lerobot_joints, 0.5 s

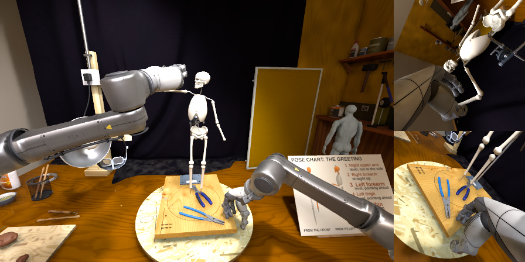R joints 59 53 -41 101 -112 78 -158, 613 -137 86, -8 -4 -100, 86 51 -8, 49, tips 13 18 134, 25 84 135, 7 84 135, -11 84 131. L joints 91 58 -60 108 9 -44 -10, 728 100 586, 94 19 28, -18 98 -6, 29, tips 15 -28 134, 25 -73 136, 6 -74 135, -11 -75 131. Torso joints 555. Base. Head 0 15. Camera 144 3 543, 97 0 -26, 0 -100 0
{"right_j1.pos": 58.8, "right_j2.pos": 52.6, "right_j3.pos": -40.8, "right_j4.pos": 100.8, "right_j5.pos": -112.1, "right_j6.pos": 78.0, "right_j7.pos": -158.2, "right_grip.pos": 48, "right_thumb_x.pos": 13.3, "right_thumb_y.pos": 18.2, "right_thumb_z.pos": 133.9, "right_index_x.pos": 25.0, "right_index_y.pos": 83.7, "right_index_z.pos": 135.4, "right_middle_x.pos": 6.9, "right_middle_y.pos": 83.9, "right_middle_z.pos": 135.2, "right_ring_x.pos": -11.2, "right_ring_y.pos": 84.4, "right_ring_z.pos": 131.4, "left_j1.pos": 91.1, "left_j2.pos": 58.5, "left_j3.pos": -59.8, "left_j4.pos": 107.9, "left_j5.pos": 8.7, "left_j6.pos": -43.8, "left_j7.pos": -10.1, "left_grip.pos": 28, "left_thumb_x.pos": 14.9, "left_thumb_y.pos": -28.0, "left_thumb_z.pos": 133.9, "left_index_x.pos": 24.8, "left_index_y.pos": -73.2, "left_index_z.pos": 135.6, "left_middle_x.pos": 6.3, "left_middle_y.pos": -74.0, "left_middle_z.pos": 135.5, "left_ring_x.pos": -11.2, "left_ring_y.pos": -74.5, "left_ring_z.pos": 131.4, "t1.pos": 554.6, "forward.pos": 0.0, "left.pos": 0.0, "turn_left.pos": 0.0, "pan.pos": -0.1, "tilt.pos": 15.0}

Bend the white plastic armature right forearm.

{"right_j1.pos": 58.6, "right_j2.pos": 51.7, "right_j3.pos": -42.8, "right_j4.pos": 99.2, "right_j5.pos": -112.1, "right_j6.pos": 79.9, "right_j7.pos": -159.1, "right_grip.pos": 28, "right_thumb_x.pos": 15.5, "right_thumb_y.pos": 29.6, "right_thumb_z.pos": 133.9, "right_index_x.pos": 24.7, "right_index_y.pos": 72.3, "right_index_z.pos": 135.0, "right_middle_x.pos": 6.6, "right_middle_y.pos": 72.8, "right_middle_z.pos": 134.9, "right_ring_x.pos": -11.2, "right_ring_y.pos": 71.9, "right_ring_z.pos": 131.4, "left_j1.pos": 90.3, "left_j2.pos": 59.4, "left_j3.pos": -58.4, "left_j4.pos": 110.8, "left_j5.pos": 9.4, "left_j6.pos": -47.2, "left_j7.pos": -6.9, "left_grip.pos": 22, "left_thumb_x.pos": 16.5, "left_thumb_y.pos": -34.2, "left_thumb_z.pos": 132.6, "left_index_x.pos": 24.6, "left_index_y.pos": -73.2, "left_index_z.pos": 134.8, "left_middle_x.pos": 6.3, "left_middle_y.pos": -74.0, "left_middle_z.pos": 135.4, "left_ring_x.pos": -11.2, "left_ring_y.pos": -74.8, "left_ring_z.pos": 131.4, "t1.pos": 553.2, "forward.pos": 0.0, "left.pos": -0.1, "turn_left.pos": 0.0, "pan.pos": -0.1, "tilt.pos": 15.1}
